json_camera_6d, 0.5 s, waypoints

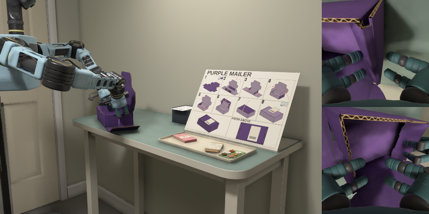R -200 23 1386, -4 59 81, -45 -73 51, 30, tips 19 -23 109, 19 23 109, -19 23 109, -19 -22 109. L -253 24 1536, 43 90 3, -26 9 96, 35, tips 18 25 109, 19 -27 111, -19 -24 109, -19 24 109. Base. Camera 1126, 0 -98 -17
{"right": {"position": [-0.200, 0.023, 1.386], "rotation": [-0.892, 0.342, -0.296, -0.450, -0.731, 0.513], "gripper": 0.030, "thumb": [0.019, -0.023, 0.109], "index": [0.019, 0.023, 0.109], "middle": [-0.019, 0.023, 0.109], "ring": [-0.019, -0.022, 0.109]}, "left": {"position": [-0.253, 0.024, 1.536], "rotation": [-0.864, 0.421, -0.276, -0.262, 0.091, 0.961], "gripper": 0.035, "thumb": [0.018, 0.025, 0.109], "index": [0.019, -0.027, 0.111], "middle": [-0.019, -0.024, 0.109], "ring": [-0.019, 0.024, 0.109]}, "base": [0.000, 0.000, 0.000]}

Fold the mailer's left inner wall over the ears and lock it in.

{"right": {"position": [-0.200, 0.028, 1.388], "rotation": [-0.895, 0.335, -0.296, -0.444, -0.741, 0.504], "gripper": 0.032, "thumb": [0.018, -0.024, 0.109], "index": [0.019, 0.023, 0.109], "middle": [-0.019, 0.023, 0.109], "ring": [-0.019, -0.031, 0.113]}, "left": {"position": [-0.253, 0.023, 1.535], "rotation": [-0.872, 0.399, -0.284, -0.268, 0.096, 0.959], "gripper": 0.034, "thumb": [0.018, 0.025, 0.109], "index": [0.019, -0.029, 0.110], "middle": [-0.019, -0.023, 0.109], "ring": [-0.019, 0.024, 0.109]}, "base": [0.000, 0.000, 0.000]}
